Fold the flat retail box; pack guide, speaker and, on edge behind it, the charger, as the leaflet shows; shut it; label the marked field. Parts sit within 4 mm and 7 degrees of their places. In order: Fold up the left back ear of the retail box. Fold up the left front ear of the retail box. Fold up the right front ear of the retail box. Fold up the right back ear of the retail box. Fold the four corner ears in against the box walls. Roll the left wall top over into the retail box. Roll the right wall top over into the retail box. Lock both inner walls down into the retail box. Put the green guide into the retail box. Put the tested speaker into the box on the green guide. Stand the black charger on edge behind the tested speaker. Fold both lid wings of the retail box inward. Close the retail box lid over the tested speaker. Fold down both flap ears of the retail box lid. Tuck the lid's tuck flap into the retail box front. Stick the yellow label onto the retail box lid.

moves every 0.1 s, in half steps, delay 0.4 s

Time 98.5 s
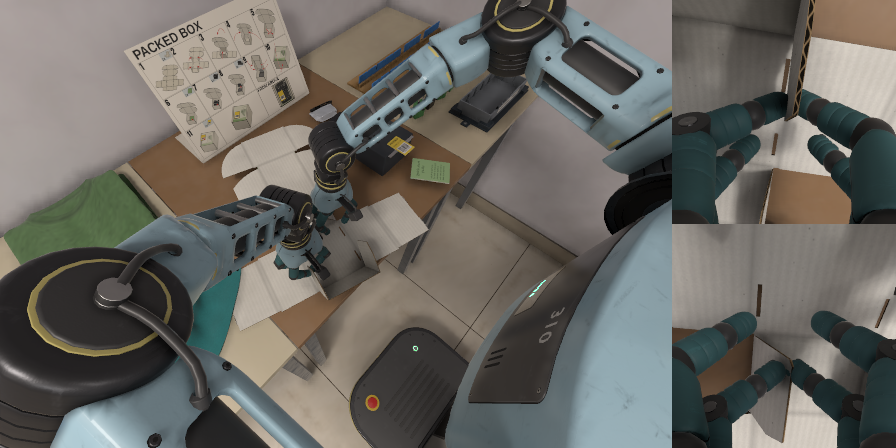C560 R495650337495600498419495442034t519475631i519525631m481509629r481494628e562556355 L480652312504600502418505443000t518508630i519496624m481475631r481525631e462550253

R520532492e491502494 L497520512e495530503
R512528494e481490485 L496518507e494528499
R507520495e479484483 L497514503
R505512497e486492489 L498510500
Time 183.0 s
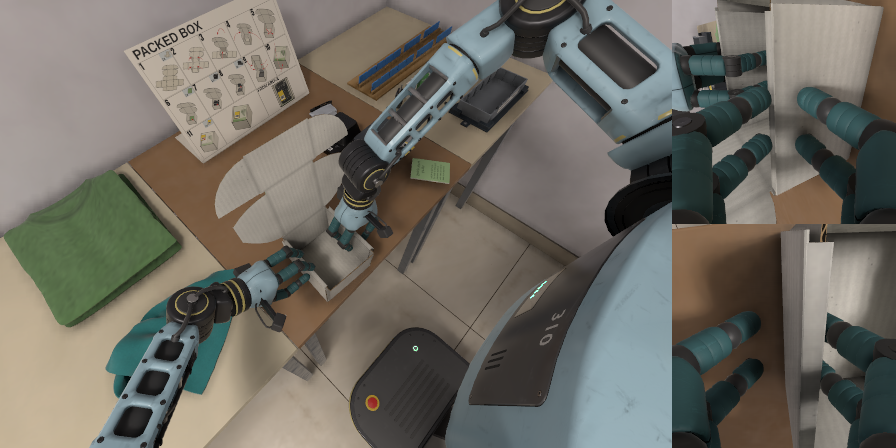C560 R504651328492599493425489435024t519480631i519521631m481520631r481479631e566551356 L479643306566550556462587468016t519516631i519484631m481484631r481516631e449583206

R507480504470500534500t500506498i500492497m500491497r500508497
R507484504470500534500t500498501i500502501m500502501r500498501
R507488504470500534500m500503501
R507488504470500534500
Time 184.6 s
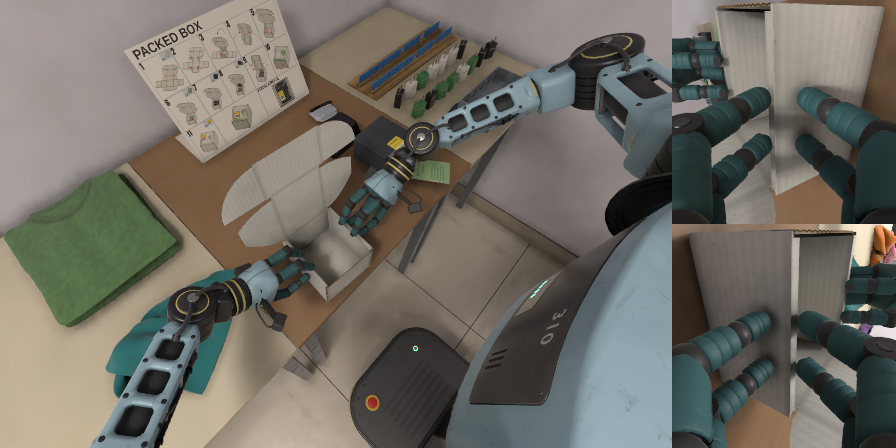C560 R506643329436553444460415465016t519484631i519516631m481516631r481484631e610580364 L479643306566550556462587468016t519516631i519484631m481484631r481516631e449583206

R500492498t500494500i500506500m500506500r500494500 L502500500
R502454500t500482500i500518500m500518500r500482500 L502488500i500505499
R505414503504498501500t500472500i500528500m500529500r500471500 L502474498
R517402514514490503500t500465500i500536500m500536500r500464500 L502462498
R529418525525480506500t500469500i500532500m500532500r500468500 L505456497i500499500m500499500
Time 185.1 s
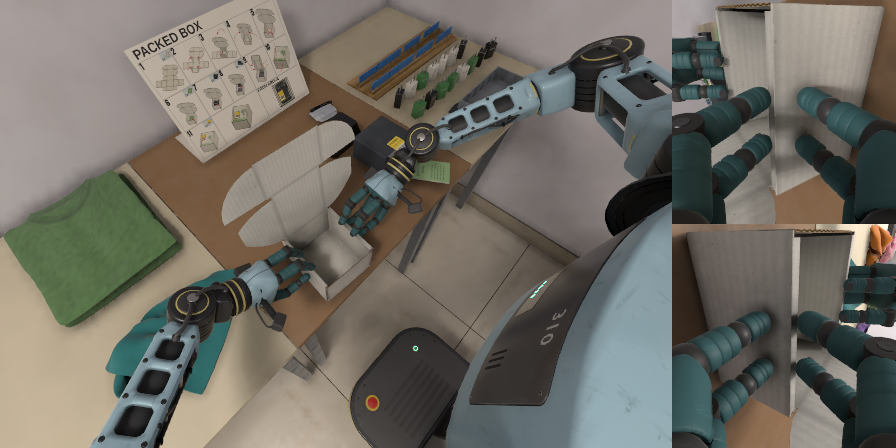C560 R506643329436552444461415465016t519484631i519516631m481516631r481484631e610581364 L479643306566550556462587468016t519516631i519484631m481484631r481516631e449583206

R536448533531472507500i500524499m500524499r500477500 L502454498i500496501m500497501
R539472537533470507500t500489499i500514499r500486499 L503456497
R539490537536470506500 L501456494500500502500
R539498537536470506500 L501458488
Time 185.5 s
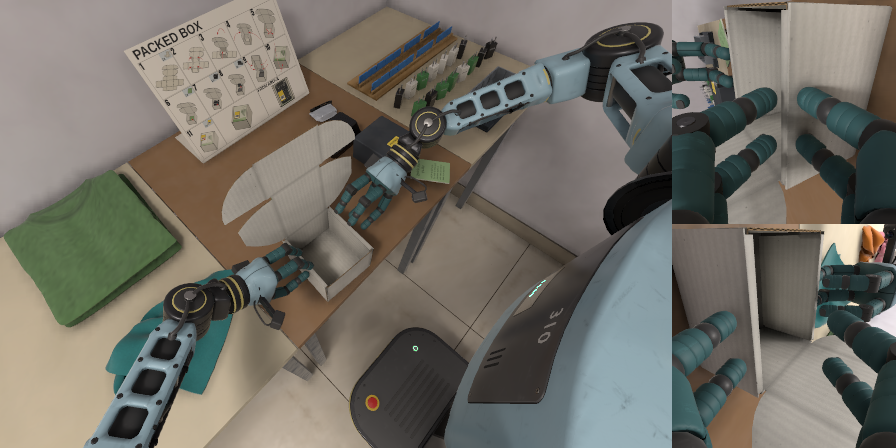C560 R507630331437555445463416460081t519450632i519547632m481547632r481453632e615573364 L479639306566551556462586467011t519516631i519488630m481487630r481516631e448580205

R539498535536470506500m500501500 L500460482498500502500m500499500
R539500535536470506500 L499464475497500503500
R539500537536470506500 L499470469497500503500
R541500538536470506500 L500474465497500505500
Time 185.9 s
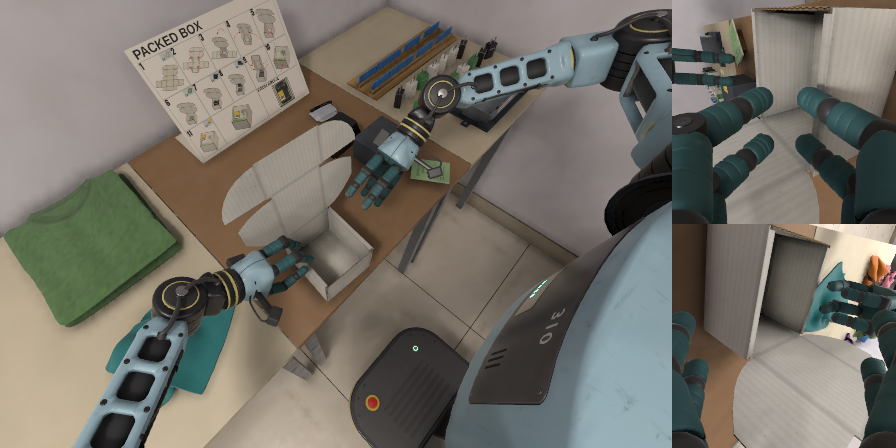C560 R514625337444563447475426438112t519434631i519566631m481565631r481435631e620571363 L479631306565551556461586467015t519516631i519485631m481485631r481516631e448576202

R541500538536472506500 L499480461495498505500
R541500536536472506500 L499484459495498505500
R539500535536472506500 L498488456495498505500
R539500535536470506500 L498490456495500505500
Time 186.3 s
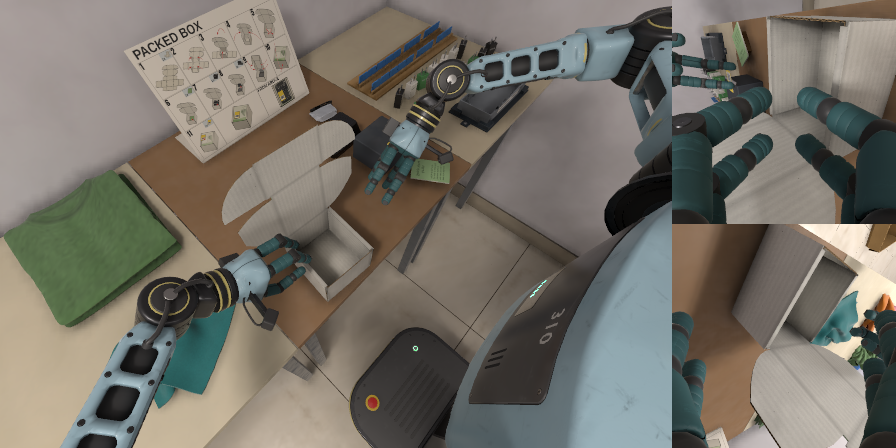C560 R521625344450572452491440420112t519434631i519566631m481566631r481434631e623569362 L478625301564554555459584465015t519516631i519485631m481484631r481516631e449573197

R539500537534468504500 L499490457495500505500
R539500537531466501500 L499490457495498505500
R539500537527464498500 L499490457494498507500
R539500537523462497500 L498490456492498506500
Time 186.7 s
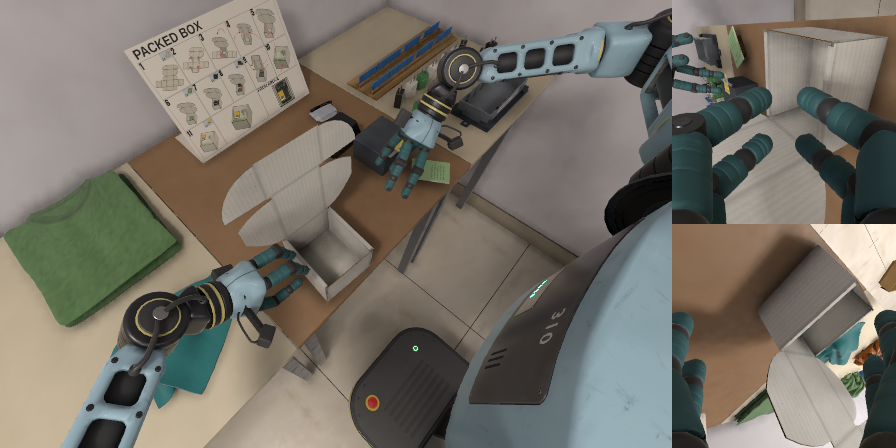C560 R528625351455580460508459409112t519434631i519566631m481566631r481434631e628569360 L478622294561558554457582462015t519516631i519485631m481484631r481516631e451571189

R539500535524462495500 L499490457493500505500
R539500537524462495500 L499490457493500505500
R537500535526462496500 L498490456495500505500
R539500537526460496500 L498490456494498507500
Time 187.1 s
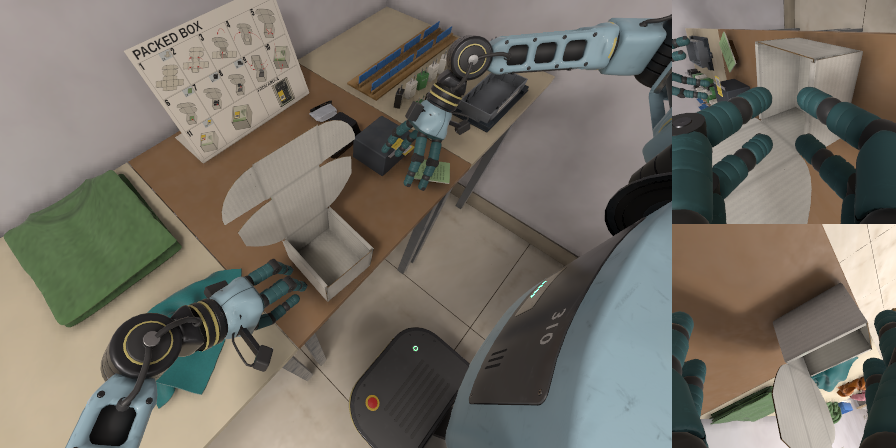C560 R534626358461585466525475407112t519434631i519566631m481566631r481434631e630568359 L477621287559561554455579459015t519516631i519485631m481484631r481516631e454570184

R539500535524460495500 L498490456494498507500
R539500537524462495500 L499490457494498507500
R539502535523462497500 L499490457495498505500
R537502535523462497500 L499490457495498505500
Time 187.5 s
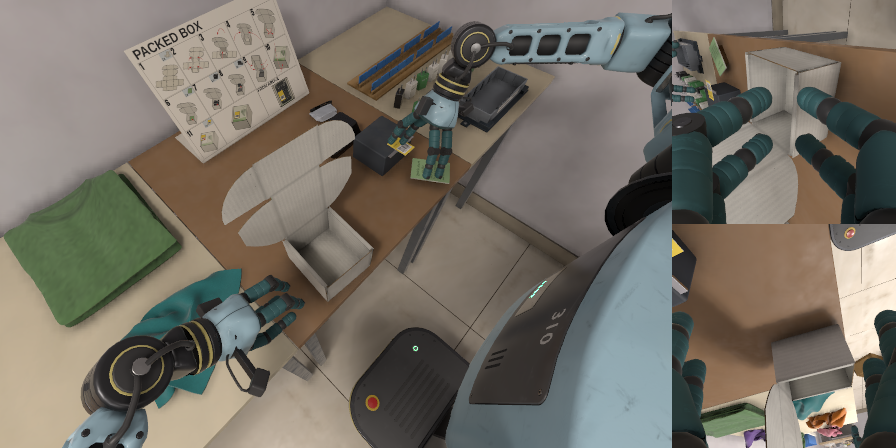C560 R542626365471592472549488414112t519434631i519566631m481566631r481434631e631568358 L477619279556565551452576455015t519516631i519485631m481484631r481516631e458569175

R538506533524460495500 L499490457495500505500
R536510533524460493500 L498490456495500505500
R534516532522460493500 L498492456493500505500
R530522529520460492500 L498492456493498505500
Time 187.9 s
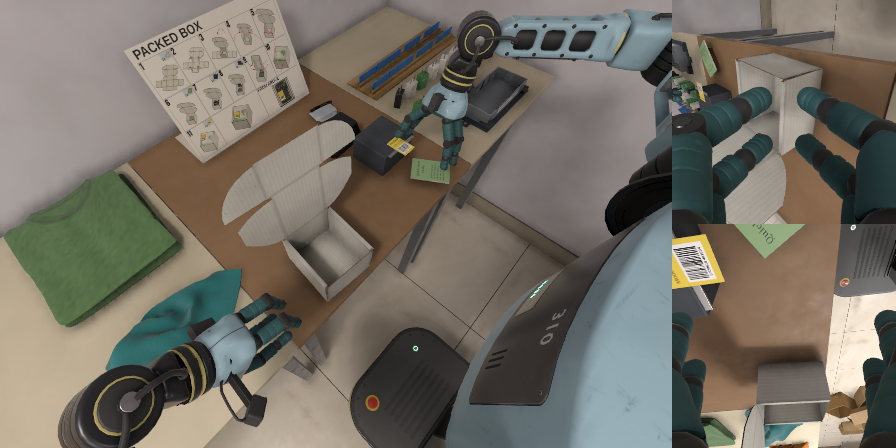C560 R549626372479596479568499427112t519434631i519566631m481566631r481434631e633568357 L476618271552569550450572452015t519516631i519485631m481484631r481516631e464568168

R527528525520460492500 L499490457494498507500
R526532522519460490500e497498503 L499490457494498507500
R524538520519460490500e495496503 L499490457494498507500e532508474
R520538519517462489500 L499492461495498505500e532512476
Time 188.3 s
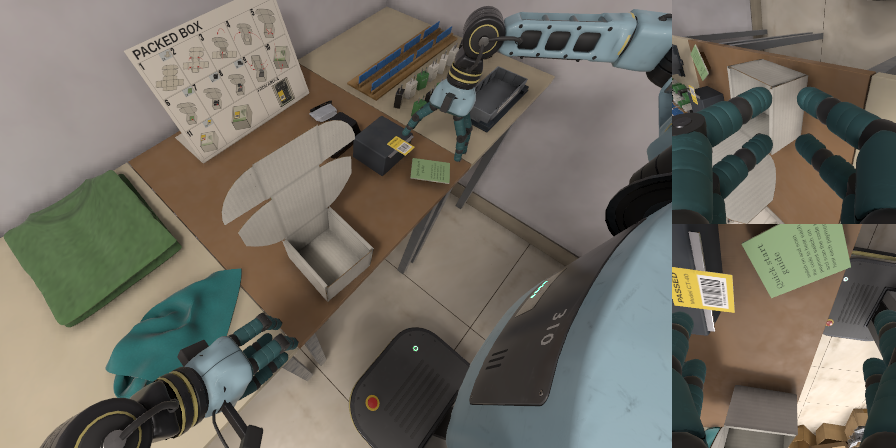C560 R555629379487598488584505447112t519434631i519566631m481566631r481434631e634568357 L475616264549573548448569449015t519516631i519485631m481484631r481516631e469568163

R514528511512472492500 L500494471495500503500
hold
hold
hold
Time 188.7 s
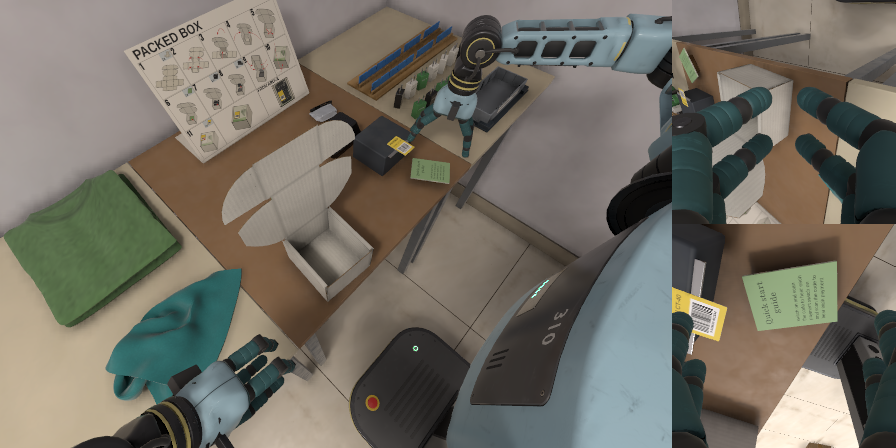C560 R560635383495600497595504470112t519434631i519566631m481566631r481434631e633568357 L475614256545576546446565446015t519516631i519485631m481484631r481516631e476569158

R500500498
hold
hold
R518508467
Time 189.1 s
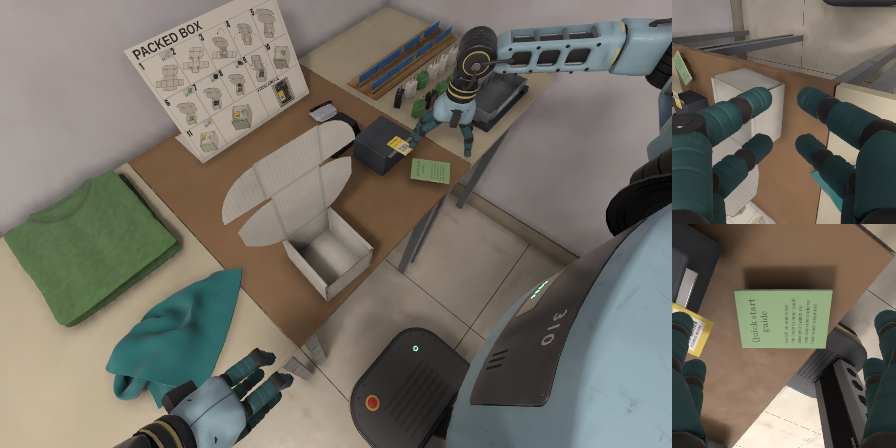C560 R561637384498600500598502479112t519434631i519566631m481566631r481434631e633568357 L475614253544577545445563445015t519516631i519485631m481484631r481516631e477570157

R530520441
R531544443
R517562469
R502570490
R490566500
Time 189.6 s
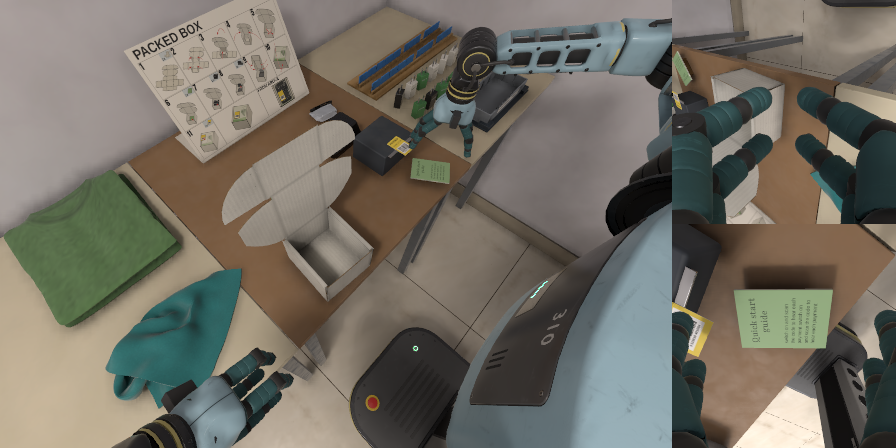C560 R562638381498600500598502479112t519434631i519566631m481566631r481434631e636568355 L475614254545577545445563445015t519516631i519485631m481484631r481516631e477570157

R485550503
R483534502
R485522501
R487516501
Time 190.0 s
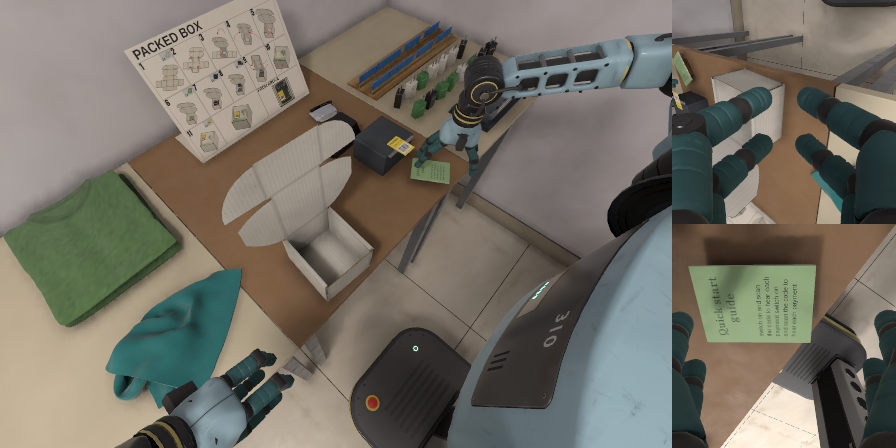C560 R565649376498600500598502479112t519434631i519566631m481566631r481434631e635570356 L475614253545577545445563445015t519516631i519485631m481484631r481516631e477570157

R491514502
R496512501
hold
hold
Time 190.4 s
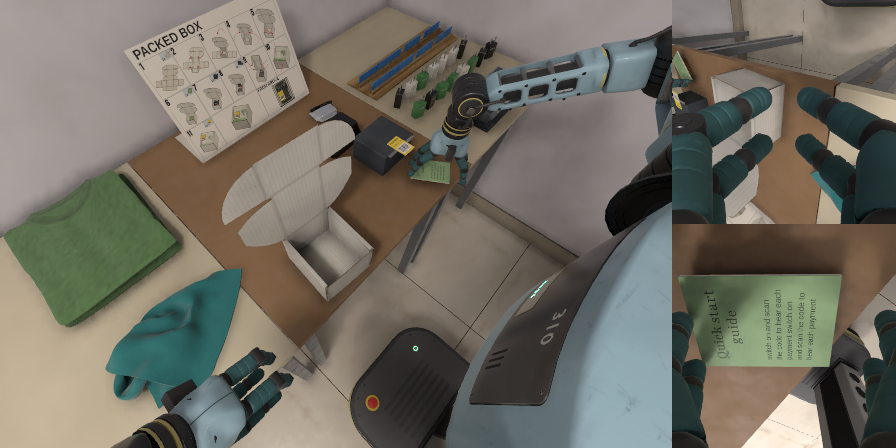C560 R562655376498600500598502479112t519434631i519566631m481566631r481434631e632571358 L475614254545577545445563445015t519516631i519485631m481484631r481516631e477570157

hold
Rt500503500i500496500m500496500r500504500
Rt500505500i500495500m500495500r500505500
Rr500505500
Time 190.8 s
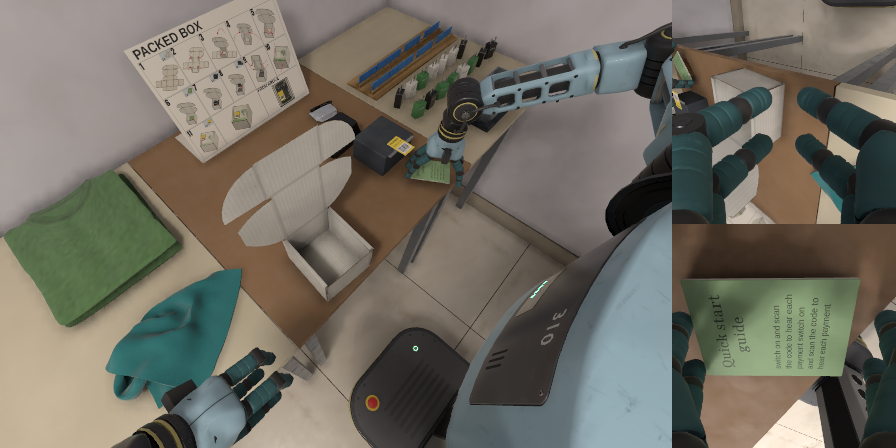C560 R561658377498600500598502479112t519434631i519566631m481566631r481434631e630572359 L475614254545577545445563445015t519516631i519485631m481484631r481516631e477570157

Rt500504500i500496500m500496500r500505500
Rt500504500i500496500m500496500r500505500
Rt500504500m500496500r500505500
Rt500504500i500496500m500496500r500504500
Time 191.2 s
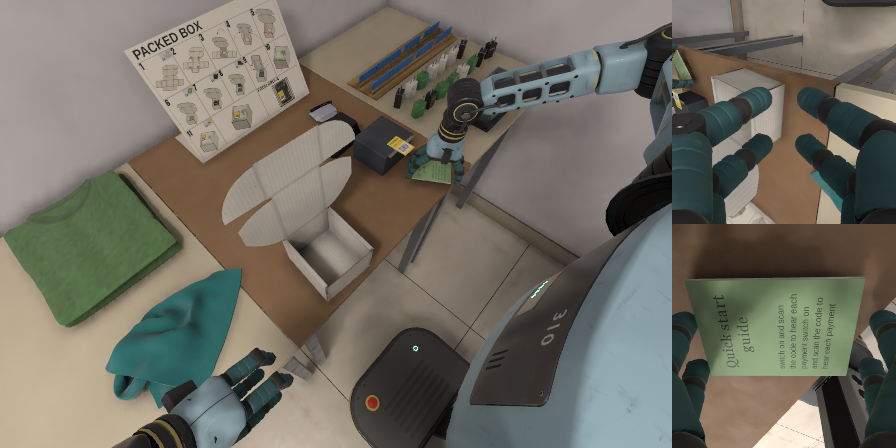C560 R561658377498600500598502479107t519438631i519562632m481562631r481439631e630572359 L475614254545577545445563445015t519516631i519485631m481484631r481516631e477570157

Rt500504500m500499500r500504500
Rt500499500i500499500m500501500r500499500
Rt500503500i500495501m500493501r500506501
Rt500508501i500487502m500485502r500513502
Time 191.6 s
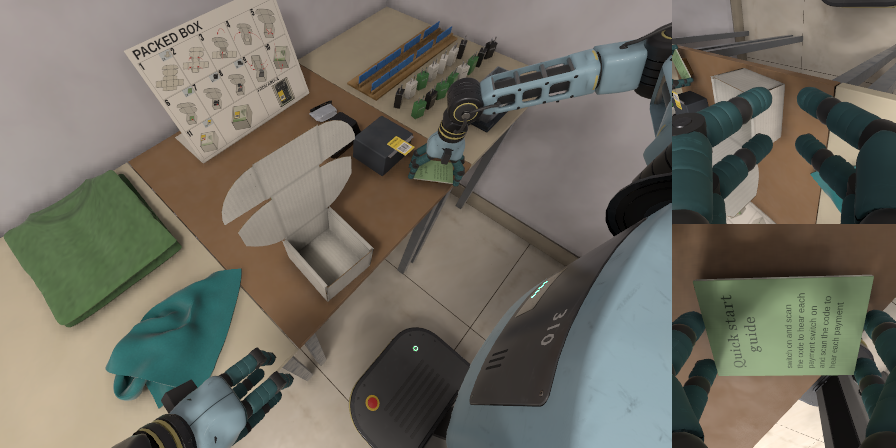C560 R561658377498600500598502479098t519443631i519557632m481558631r481444631e630572359 L475614254545577545445563445015t519516631i519485631m481484631r481516631e477570157

Rt500512502i500481503m500480503r500520502
Ri500482502
Rt500511502m500482502
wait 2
R511484496
R522464495
R524436493
R520418494
R511404496500502500500
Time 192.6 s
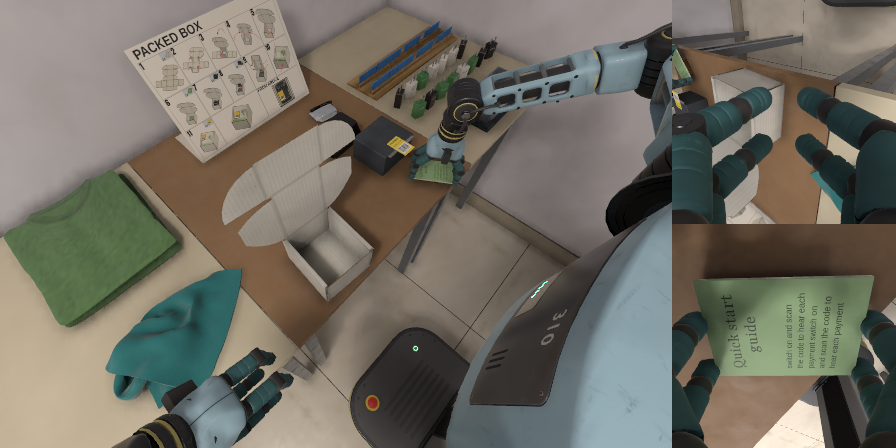C560 R561657377498600500598502479095t519444631i519555632m481556632r481445631e631571358 L475614254545577545445563445015t519516631i519485631m481484631r481516631e477570157

R505398497498504498500
R490398488498512498500
R471408475498520498500
R443440452500524500500
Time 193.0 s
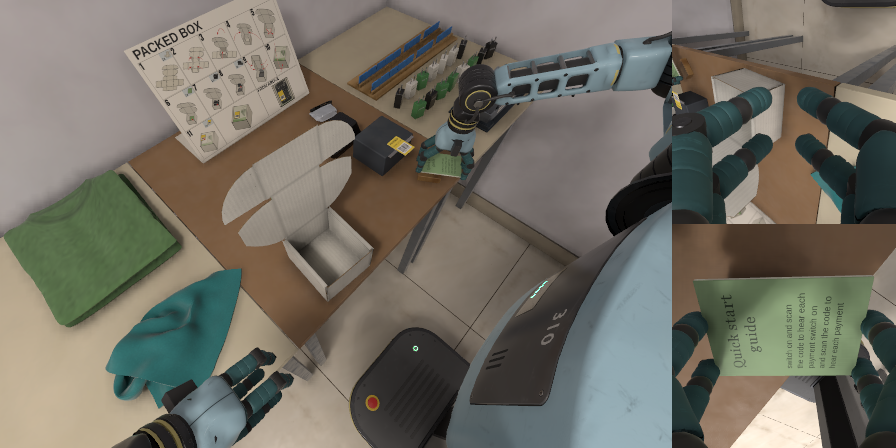C560 R564648376497600501598503479095t519444631i519555632m481556632r481445631e636570355 L475614253545577545445563445015t519516631i519485631m481484631r481516631e477570157

R417472430498526500500e434486540 Le498500500
R400496418498526500500e409484547
R395504413498526500500
R397506413500524500500
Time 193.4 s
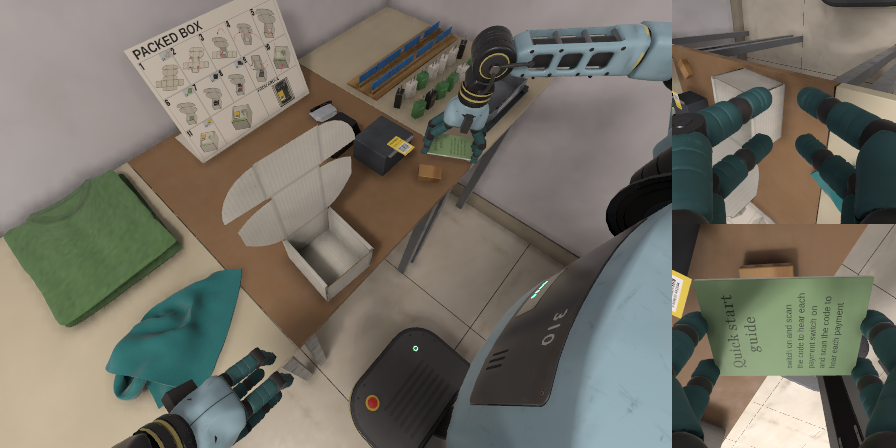C560 R562629373498600501596503471095t519444631i519555632m481556632r481445631e636567355 L475614254545577545445563445015t519516631i519485631m481484631r481516631e477570157

R397506411500524500500
R397506411500524502500
R395506411500526502500
R395506413500526502500e365494500
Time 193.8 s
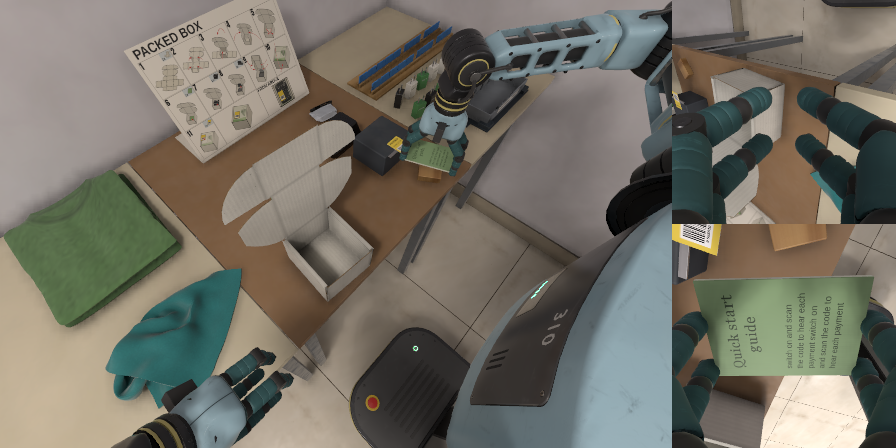C560 R544628360498600501590502456095t519444631i519555632m481556632r481445631e619565363 L475614254545577545445563445015t519516631i519485631m481484631r481516631e477570157

R395506413500526502500
R395506413500524502500
R395504413500524502500
R395506411500524502500
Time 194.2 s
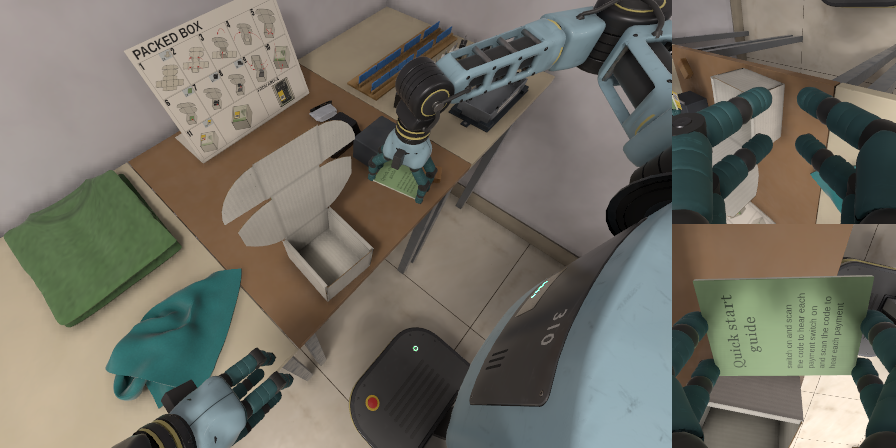C560 R526629344499600502582502443095t519444631i519555632m481556632r481445631e596565366 L475614253545577545445563445015t519516631i519485631m481484631r481516631e477570157

R402506416499524504500
R431504441499516504500
hold
R494500492 L504498501
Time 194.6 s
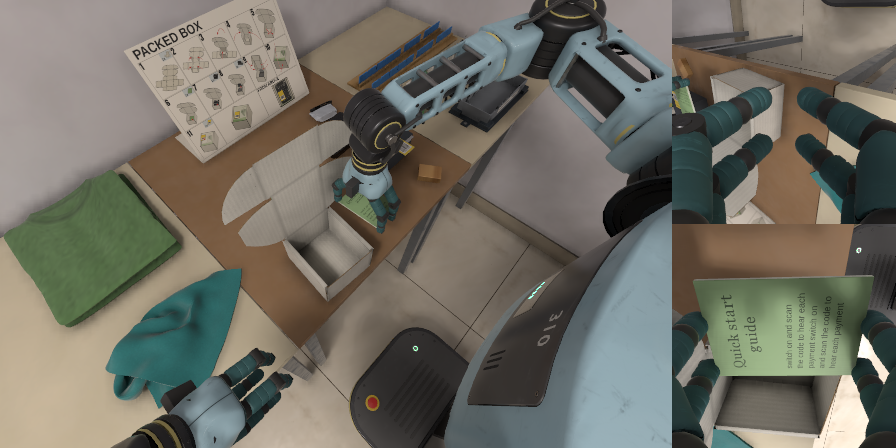C560 R509630331499600502573502432095t519444631i519555632m481556632r481445631e578565363 L475614253545577545445563445015t519516631i519485631m481484631r481516631e477571157

hold
hold
R481516483500502502500
R464532467502504502500
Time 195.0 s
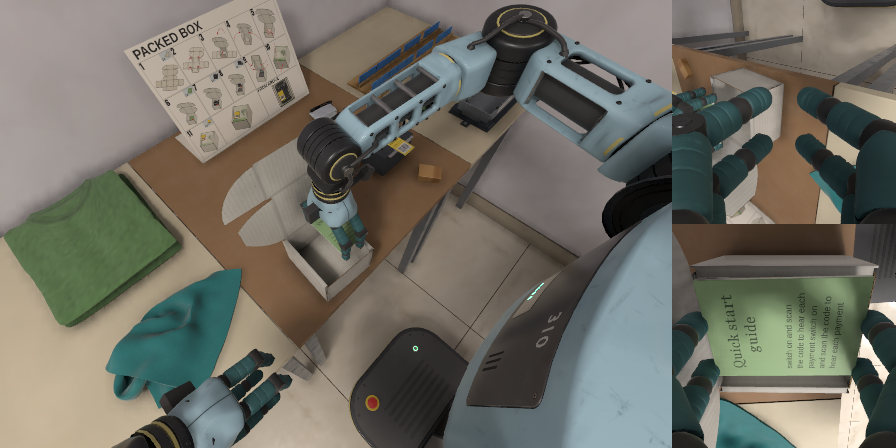C560 R495631320499600502566502425095t519444631i519555632m481556632r481445631e562566356 L474614253545577545445563445015t519516631i519485631m481484631r481516631e477570157

R468552468
R484562482
R499568496
R504570501
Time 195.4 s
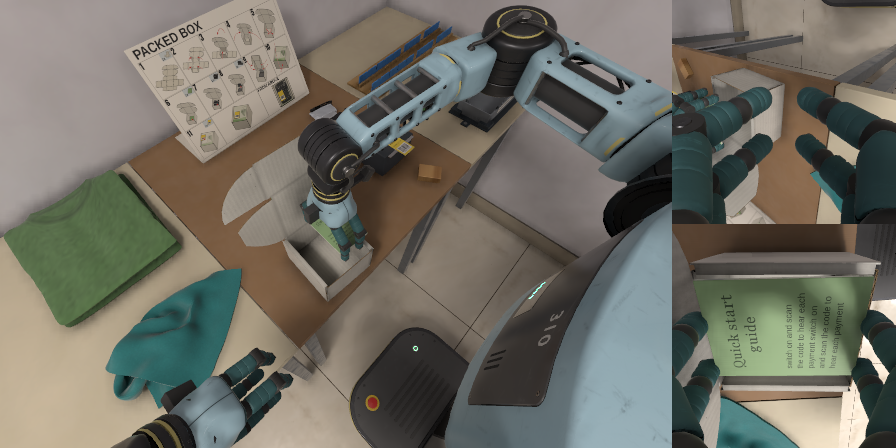C560 R494632319498600501565502424095t519444631i519555632m481556632r481445631e562566356 L475614253545577545445563445015t519516631i519485631m481484631r481516631e477570157

R504570501
R502568500
R502560500
R502548500
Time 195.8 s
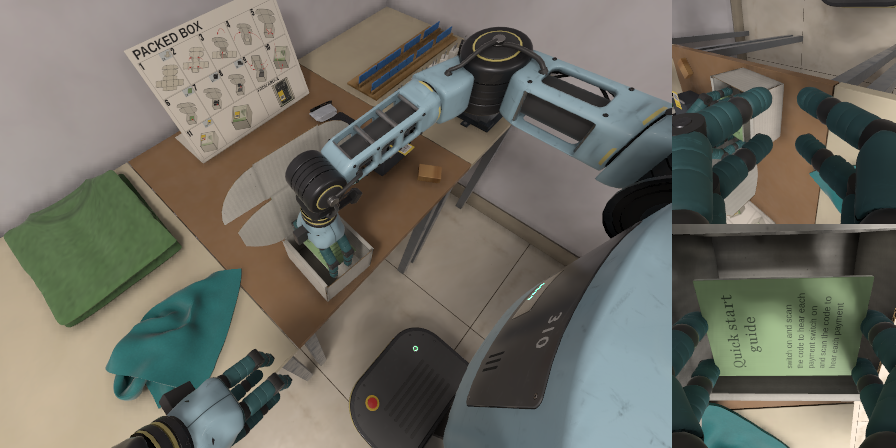C560 R490644315498600502564503423095t519444631i519555632m481556632r481445631e556573352 L474614253545577545445563445015t519516631i519485631m481484631r481516631e477570157

R502536500
R504526501
R504514501
R502506498m500484502
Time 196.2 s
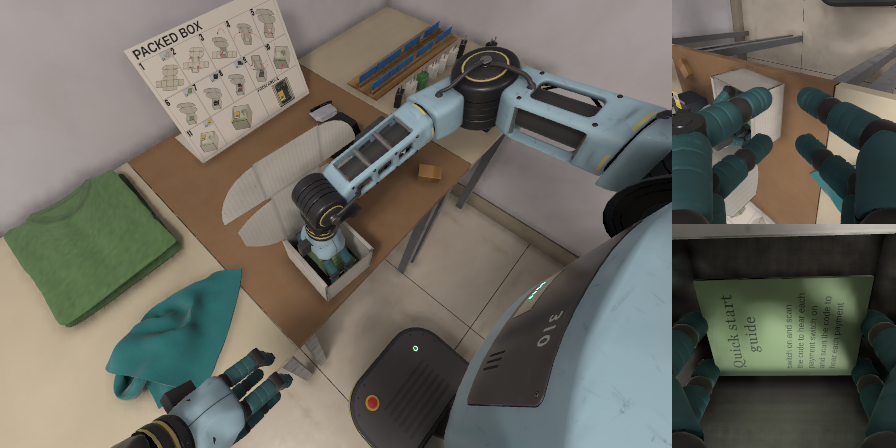C560 R490655315498600502564503423095t519444631i519555632m481556632r481445631e555579350 L474614253545577545445563445015t519516631i519485631m481484631r481516631e477570157

hold
hold
hold
Rt500506501i500492501m500492501r500509501
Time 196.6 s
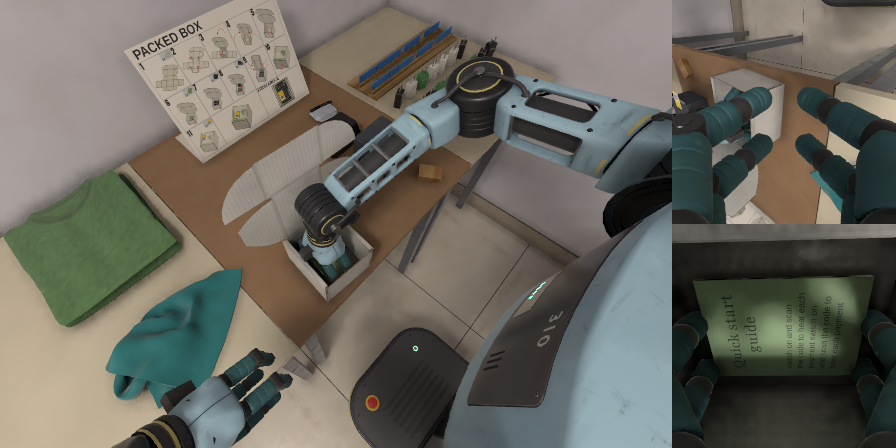C560 R490660316498600502564503423095t519444631i519555632m481556632r481445631e555580350 L474614253545577545445563445015t519516631i519485631m481484631r481516631e477570157

Rt500501500i500500501m500499500r500499500
Rt500498500i500502500m500502500r500498500
Rt500497500i500502500m500503500r500497500
Ri500502500
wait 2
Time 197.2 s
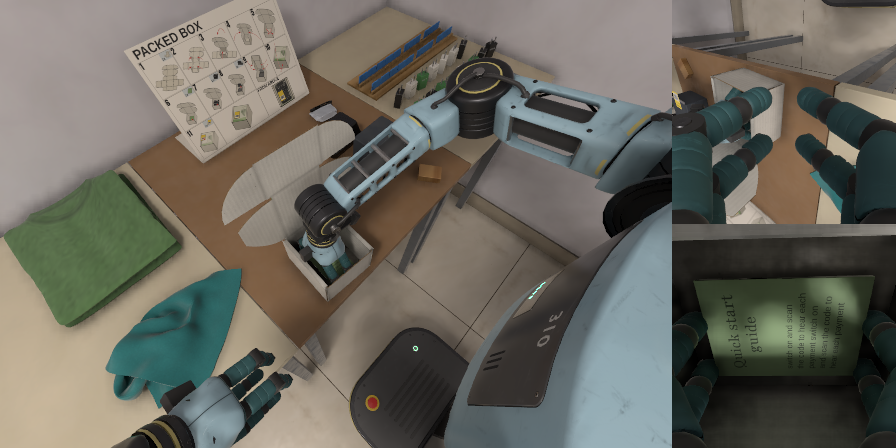C560 R490660315498600502564503423098t519443631i519557632m481558631r481443631e555580350 L474614253545577545445563445015t519516631i519485631m481484631r481516631e477570157

hold
hold
R504500501i500501500
hold
